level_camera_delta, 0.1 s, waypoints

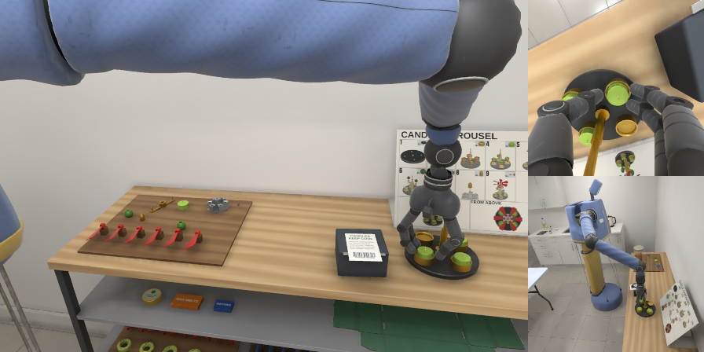R 388 583 804, 0 100 0, -79 0 61, 41, tips 0 -33 177, 15 32 178, -15 29 178. Base. Camera 638, -2 41 91, 100 5 0

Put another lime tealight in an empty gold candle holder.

R500501501500500499508t500497500i500503500m500508500 B500500500
